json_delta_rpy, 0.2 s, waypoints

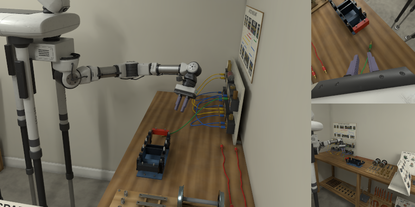R 802 68 143, -24 -52 -82, -91 42 0, 25. Base. Camera 892 -1310 717, -14 92 -37, 98 17 4

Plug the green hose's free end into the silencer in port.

{"arm": {"position": {"x": -15.6, "y": -4.6, "z": -24.4}, "rotation": {"roll": 0.0, "pitch": 0.2, "yaw": -13.0}}}
